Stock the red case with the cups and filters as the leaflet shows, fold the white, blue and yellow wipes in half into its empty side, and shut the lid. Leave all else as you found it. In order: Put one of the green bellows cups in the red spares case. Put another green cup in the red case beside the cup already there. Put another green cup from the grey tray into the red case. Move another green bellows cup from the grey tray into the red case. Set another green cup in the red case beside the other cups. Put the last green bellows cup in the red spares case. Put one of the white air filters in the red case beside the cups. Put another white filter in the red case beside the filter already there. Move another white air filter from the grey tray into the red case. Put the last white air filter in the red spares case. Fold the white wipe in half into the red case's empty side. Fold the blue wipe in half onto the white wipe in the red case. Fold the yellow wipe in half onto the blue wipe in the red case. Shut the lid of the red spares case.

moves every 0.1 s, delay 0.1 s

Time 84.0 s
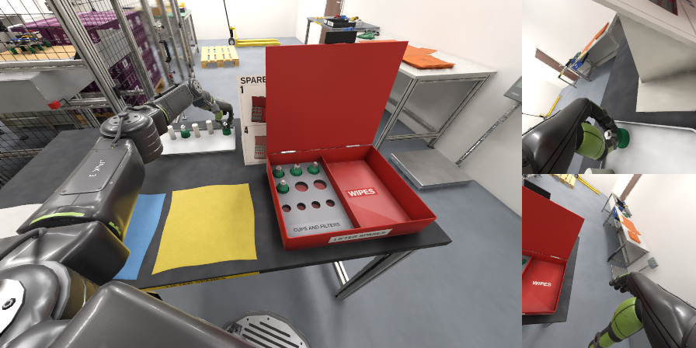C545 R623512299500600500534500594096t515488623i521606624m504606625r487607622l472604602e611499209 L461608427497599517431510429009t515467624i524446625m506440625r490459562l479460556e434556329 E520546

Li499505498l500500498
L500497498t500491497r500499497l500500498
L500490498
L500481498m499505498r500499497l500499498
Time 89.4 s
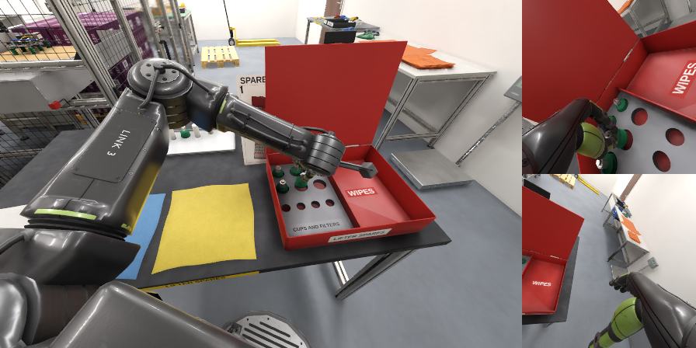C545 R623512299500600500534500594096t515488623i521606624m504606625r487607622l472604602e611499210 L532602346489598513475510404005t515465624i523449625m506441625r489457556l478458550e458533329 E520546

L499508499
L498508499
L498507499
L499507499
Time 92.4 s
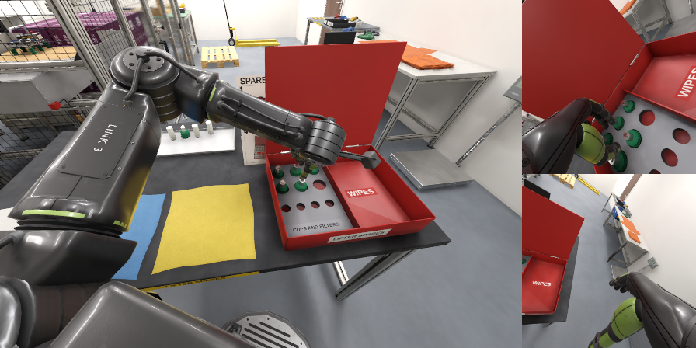C545 R623513299500600500534500594096t515488623i521606624m504606625r487607622l472604602e611499209 L528593346489598513476510403031t515477624i523430625m506430625r490460566l478461559e455529328 E520546

L457486500500497500500
L453492500500497500500e458495494
L453494501500497500500e457497492
L453496502500496500500e457499490
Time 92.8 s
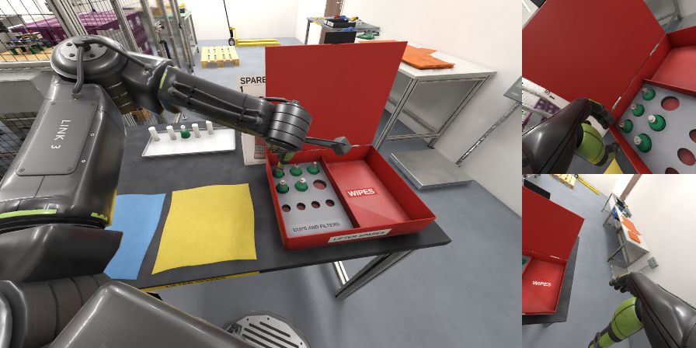C545 R623512299500600500534500594096t515488623i521606624m504606625r487607622l472604602e611499209 L510587346489599513480511403031t515477624i523430625m506430625r490460566l478461559e439525326 E520546

L454497503500496501500
L455498504500496501500
L454499506500497500500
L454499508500497500500
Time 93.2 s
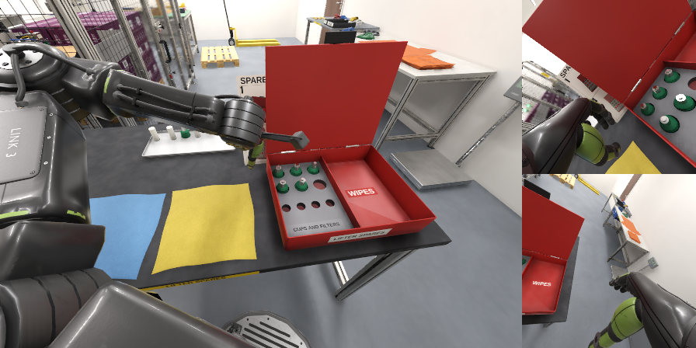C545 R623512299500600500534500594096t515488623i521606624m504606625r487607622l472604602e611499210 L491586347488598513486511402031t515477624i523430625m506430625r490460566l478461559e420526321 E520546

L454499510500496501500
L455500513500496501500e462511477
L456500515500497500500
L457499517500497500500
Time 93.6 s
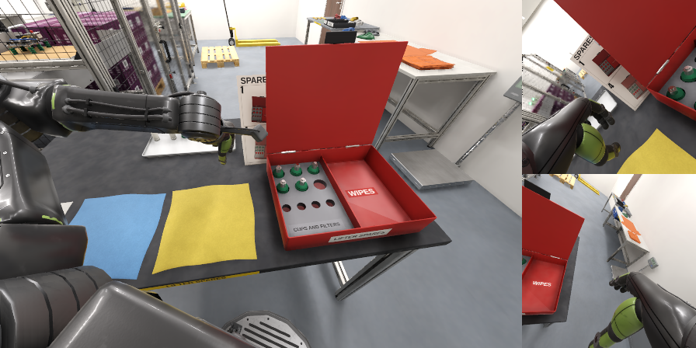C545 R623512299500600500534500594096t515488623i521606624m504606625r487607622l472604602e611499210 L472586352487598512491510401031t515477624i523430625m506430625r490460566l478461559e401532312 E520546

L457500518500497500500
L459500520500497500500
L461500522500497500500
L462500525500497501500
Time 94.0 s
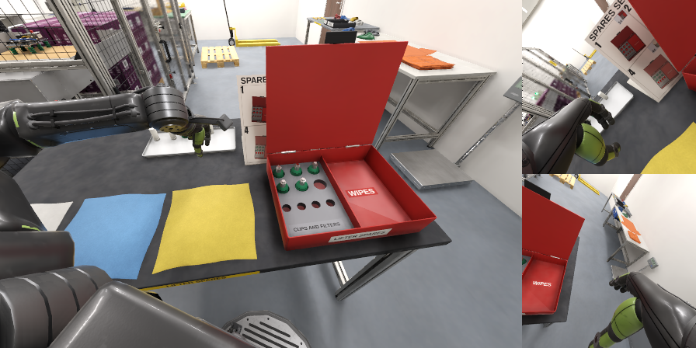C545 R623512299500600500534500594096t515488623i521606624m504606625r487607622l472604602e611499210 L454586361487599511495510401031t515477624i523430625m506430625r490460566l478461559e389540301 E520546

L464500527501497501500
L467501530501497500500e495502493
L470501533
L473501536500498500500
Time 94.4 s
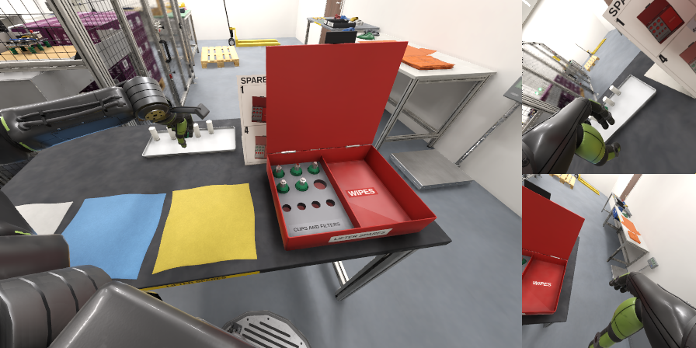C545 R623512299500600500534500594096t515488623i521606624m504606625r487607622l472604602e611499210 L438587374487599510499510401031t515477624i523430625m506430625r490460566l478461559e384543296 E520546

L476504537500498500500
L478504538501498500500
L479505539501498500500
L481505540
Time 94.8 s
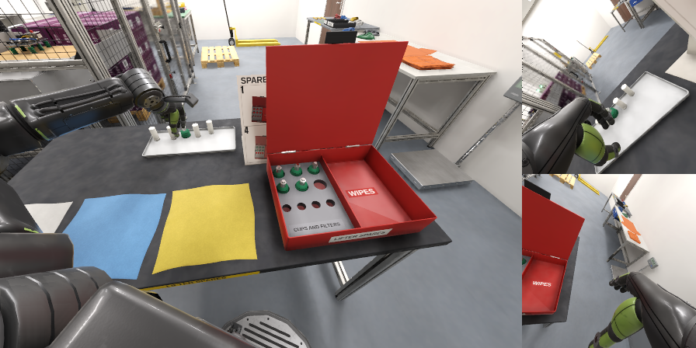C545 R623512299500600500534500594096t515488623i521606624m504606625r487607622l472604602e611499210 L428589390486599509502510400031t515477624i523430625m506430625r490460566l478461559e387542300 E520546

L484505540501499500500
L487506540e523494523
L489506539501499500500
L492505535
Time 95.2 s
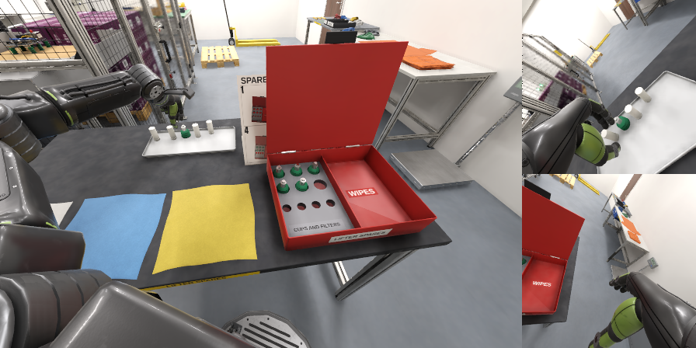C545 R623512299500600500534500594096t515488623i521606624m504606625r487607622l472604602e611499210 L420592408486599509503510401031t515477624i523430625m506430625r490460566l478461559e395541308 E520546

L494505529501499500500
L497503522
L499501516
L500500508
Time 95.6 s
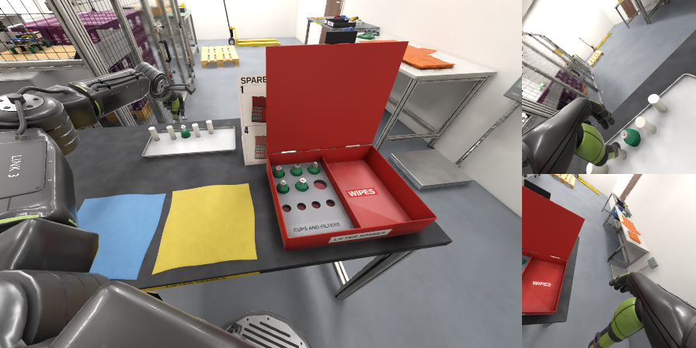C545 R623512299500600500534500594096t515488623i521606624m504606625r487607622l472604602e611499209 L417594420486599510504510401031t515477624i523430625m506430625r490460566l478461559e405542317 E520546

hold
hold
hold
hold
hold
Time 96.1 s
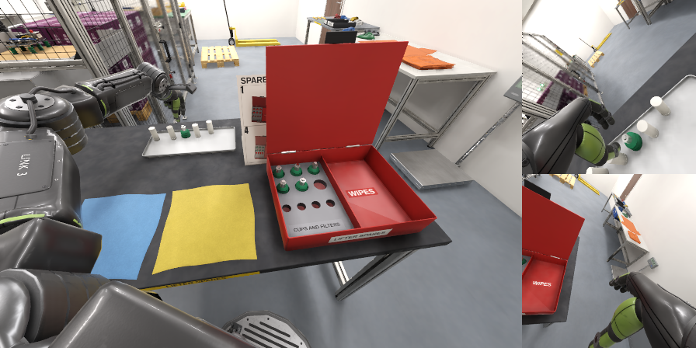C545 R623512299500600500534500594096t515488623i521606624m504606625r487607622l472604602e611499209 L417595422486598510504511401031t515477624i523430625m506430625r490460566l478461559e408542319 E520546

L501499498
hold
L501498498
hold
hold
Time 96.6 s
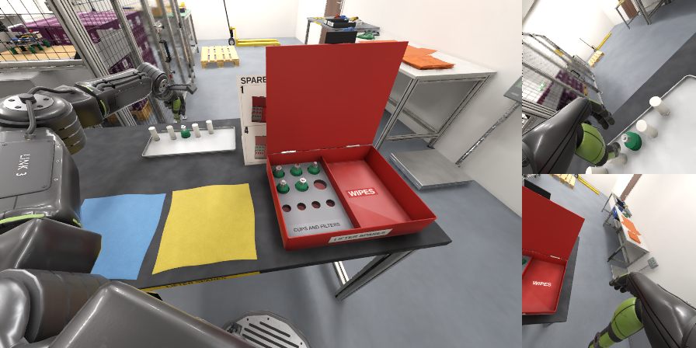C545 R623512299500600500534500594096t515488623i521606624m504606625r487607622l472604602e611499209 L418595422486598510504511401031t515477624i523430625m506430625r490460566l478461559e408542318 E520546

hold
L500505500
L500511502
L500515502
L500516501
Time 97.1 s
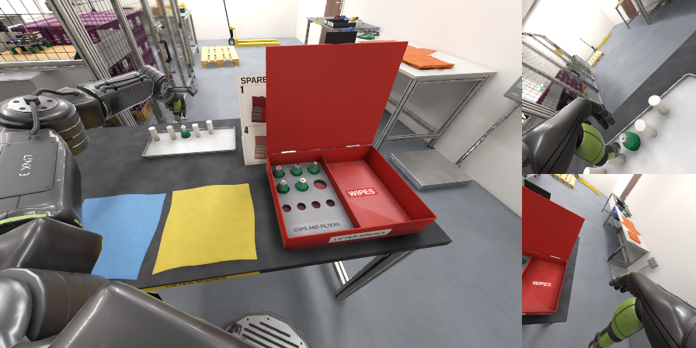C545 R623512299500600500534500594096t515488623i521606624m504606625r487607622l472604602e611499209 L417597422486598510504511401031t515477624i523430625m506430625r490460566l478461559e408544319 E520546

L500517499
L500516499
L500514499
L500510499
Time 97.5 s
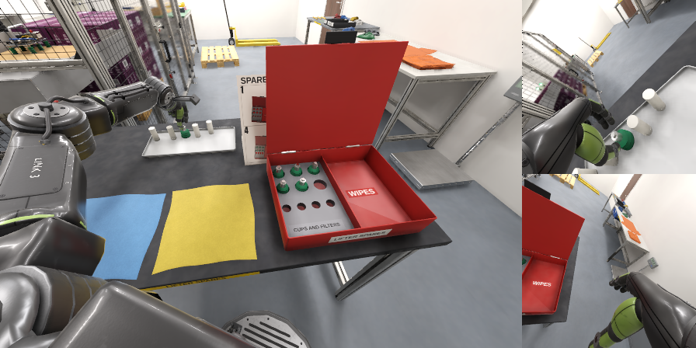C545 R623512299500600500534500594096t515488623i521606624m504606625r487607622l472604602e611499209 L417605423486598510504511401031t515477624i523430625m506430625r490460566l478461559e409547320 E520546

L500505499
hold
hold
hold
Lt500495500i500504500m501505500
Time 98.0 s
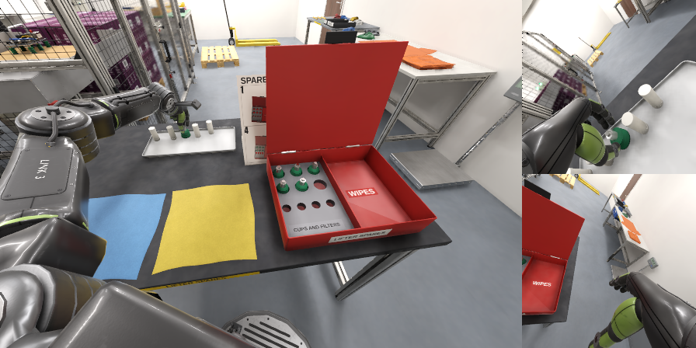C545 R623512299500600500534500594096t515488623i521606624m504606625r487607622l472604602e611499209 L417608423486598510504511401031t515477624i523430625m506430625r490460566l478461559e409548320 E520546

hold
Li500504500m500505500
Lt500496500i500504500m500505500
Lt500496500i500504500m500505500
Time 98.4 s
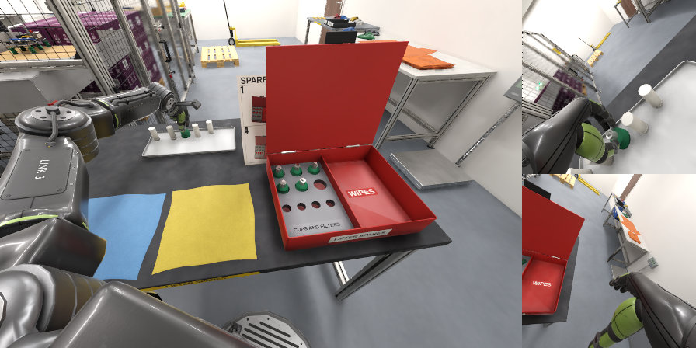C545 R623512299500600500534500594096t515488623i521606624m504606625r487607622l472604602e611499209 L417608423486598510504511401022t515472624i523435625m506436625r490460566l478461559e410548320 E520546

Lt500496500i500504500m500505500
Lt500496500i500504500m500505500
Lt500501500i500504500m500500499
Li500504500m500500499
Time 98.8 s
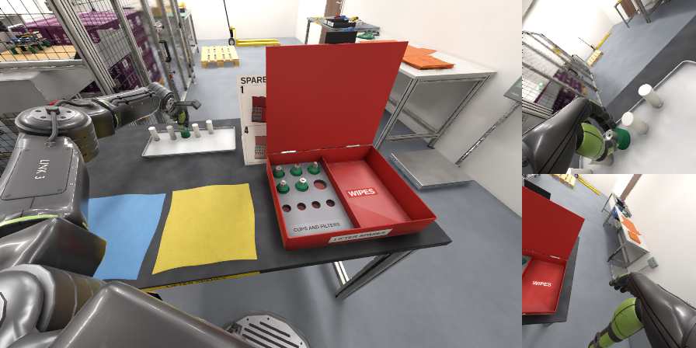C545 R623512299500600500534500594096t515488623i521606624m504606625r487607622l472604602e611499209 L417608423486598510504511401014t515469625i524440625m507440626r490460566l478461559e409548320 E520546

Li500504500
Li500504500
Li500505500
Li500505500
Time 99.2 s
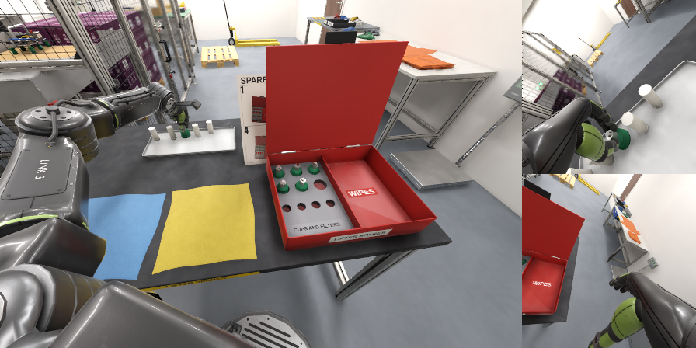C545 R623512299500600500534500594096t515488623i521606624m504606625r487607622l472604602e611499209 L417608423486598510504511401014t515470624i524444625m507439625r490460566l478461559e409548320 E520546

Lt501495499i500501499m500502499
Lt501492498i499501498m500503499r500500497l501500498
hold
Lt501493498i499503499r500500497l501500497
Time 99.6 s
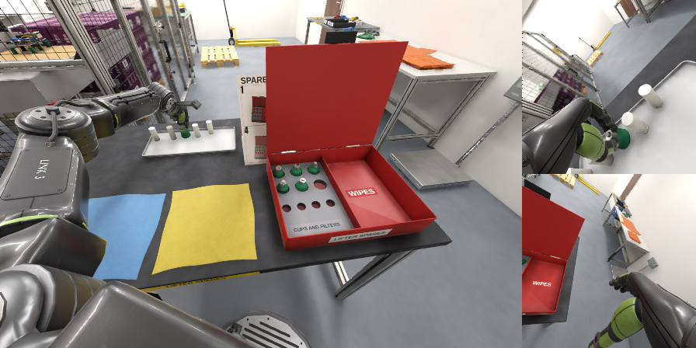C545 R623512299500600500534500594096t515488623i521606624m504606625r487607622l472604602e611499209 L417608423486598510504511401011t515468624i524445625m507440625r490460564l479461558e409548320 E520546

Lt500492498i499504499m499504498r500500497
Ll501500498
Li499504498m499505498r500500497l500500498
Ll500500498
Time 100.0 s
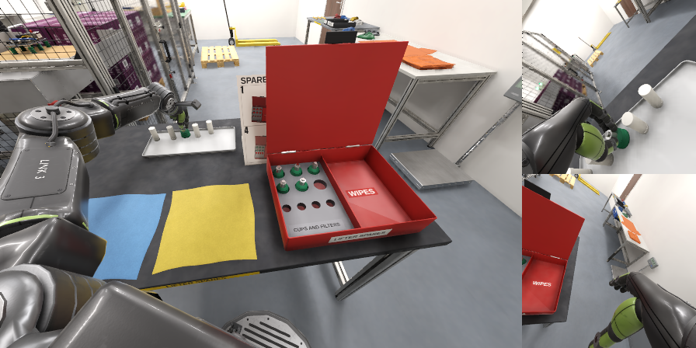C545 R623512299500600500534500594096t515488623i521606624m504606625r487607622l472604602e611499209 L417608423486598510504511401010t515467624i523445625m506440624r490460561l479461556e409548320 E520546

L500494498t501492498i499504499m500504499r500499497l500500498
L500486498l500499498
L500476499e500488499
L501468499m500505498r500499498l500499498
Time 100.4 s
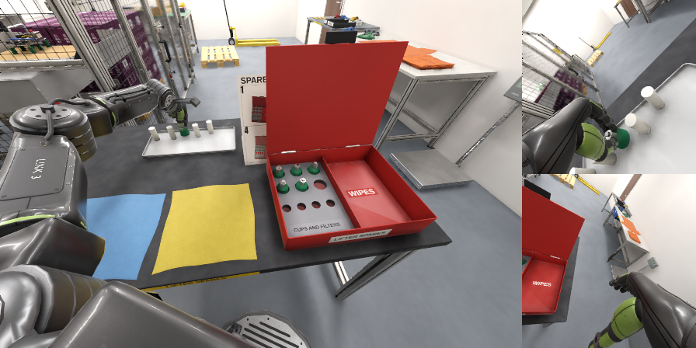C545 R623512299500600500534500594096t515488623i521606624m504606625r487607622l472604602e611499209 L417605422486598510504511401009t515467624i523446625m506441625r490459558l478460553e409548320 E520546

L503464493
L504465484
L506471473t500492498r499498499l500499499
L510481463499501500500
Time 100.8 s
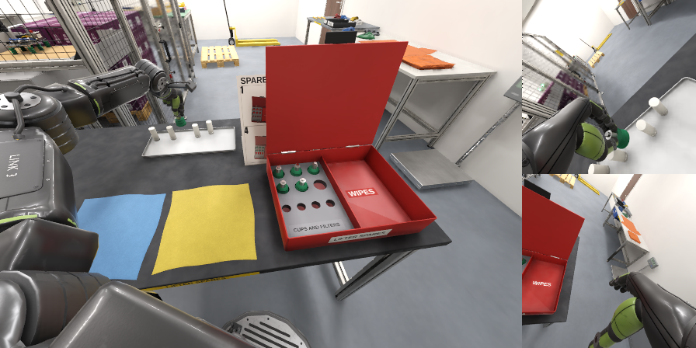C545 R623513299500600500534500594096t515488623i521606624m504606625r487607622l472604602e611499209 L418591418486598510504511401009t515467624i523446625m506441625r490459556l478459551e405541317 E520546

L512489457t500489497i499505498m500505498
L513494456500501500500t501488497i499506498m500506498
L515495455500501500500e477500476
L515495455499501500500t501487496i499506498m500507497
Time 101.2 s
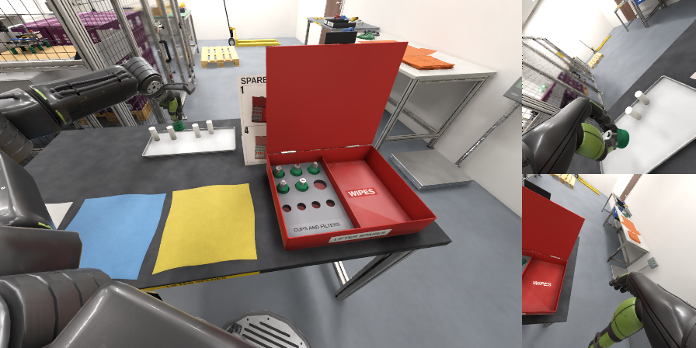C545 R623512299500600500534500594096t515488623i521606624m504606625r487607622l472604602e611499209 L424587400486598511503511401008t514467624i523446625m506441625r490457556l478458551e393540306 E520546

L516496455499501500500i499506498m500508497
L516497456499502500500
L518497457499502500500
L520498457499502500500
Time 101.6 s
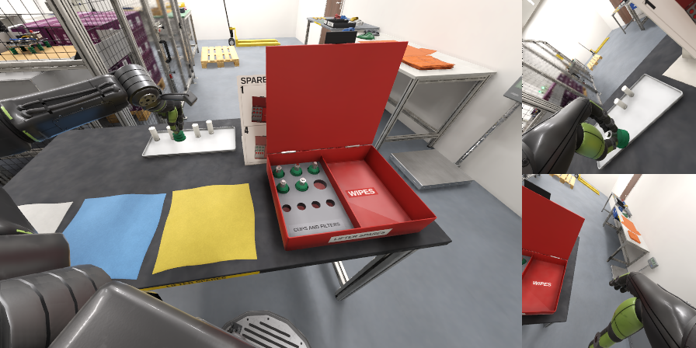C545 R623512299500600500534500594096t515488623i521606624m504606625r487607622l472604602e611499210 L431585382486598511501511401007t514466624i523447625m507442625r490457556l478458551e385542297 E520546

L524498460499502500500
L528498463499503500500
L533499468499503500500
L537499472499503500500
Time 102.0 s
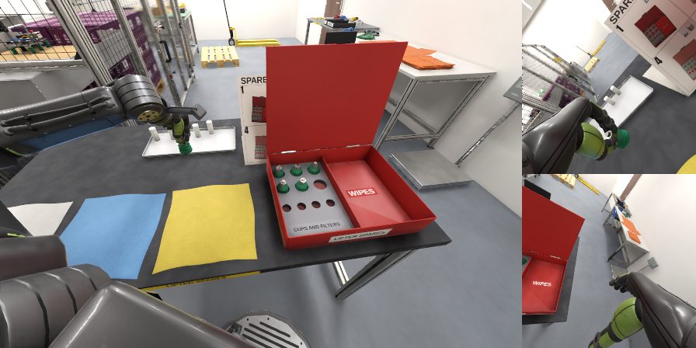C545 R623512299500600500534500594096t515488623i521606624m504606625r487607622l472604602e611499210 L442584365487598512497511401007t514466624i523447625m507442625r490457556l478458551e383544294 E520546

L540499476499503500500e515483518
L542499479499504500500e520478521
L543499481499504500500
L543499483500503500500
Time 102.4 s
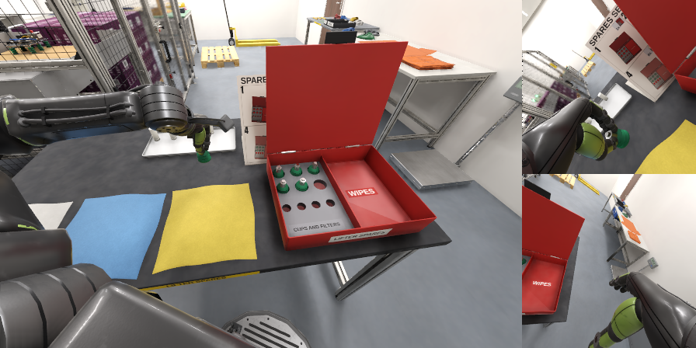C545 R623512299500600500534500594096t515488623i521606624m504606625r487607622l472604602e611499210 L460584355487598512492511401007t514466624i523447625m507442625r490457556l478458551e389538301 E520546

L544499485500503500500
L545499486499504499500
L545499488499504499500e540483523
L545499490500503500500e543483522
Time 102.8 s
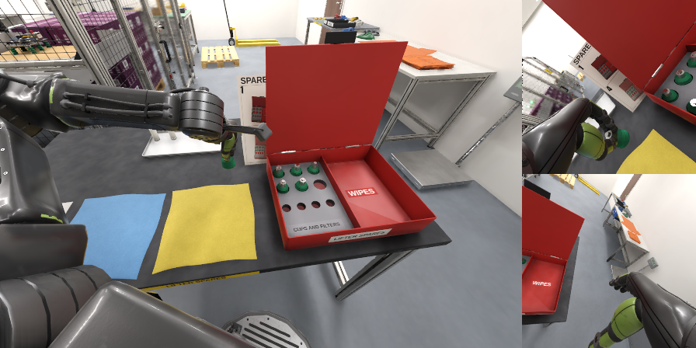C545 R623512299500600500534500594096t515488623i521606624m504606625r487607622l472604602e611499210 L479584349488599512487510401006t514466624i523447625m507442625r490457556l478458551e403530312 E520546

L545499492500503500500t501491498i499503499m499505498e545486520
L546499494500503499500m499505497e545490517
L546499496500503499500e545493514
L545499497500503499500e545495511
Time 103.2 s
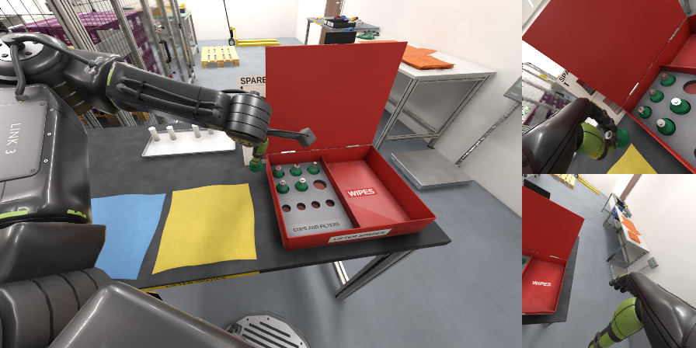C545 R623513299500600500534500594096t515488623i521606624m504606625r487607622l472604602e611499210 L499584347488598512483510402007t514467624i523447625m506442625r490457556l478458551e422524321 E520546

L545499498500503499500e545497509
L544501499e544499507
L544501499500502500500e544500504
L544501499500503500500
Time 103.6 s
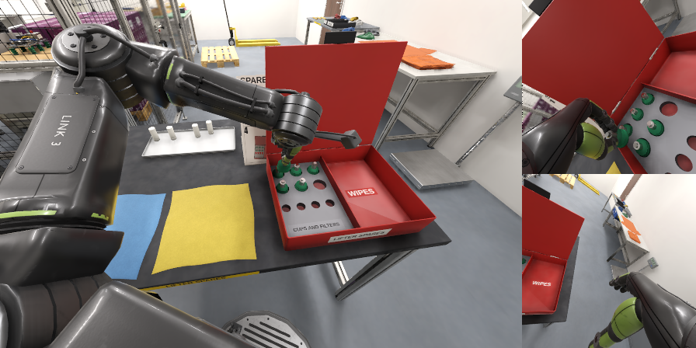C545 R623513299500600500534500594096t515488623i521606624m504606625r487607622l472604602e611499210 L519585346488599512480510403007t515467624i523447625m506442624r490457556l478458551e442522325 E520546

L545502500
L544503500501502499500t501489497
L540508501501502499500t501487496i499505498m499506497
L535515502t501486495m499507497e534512497
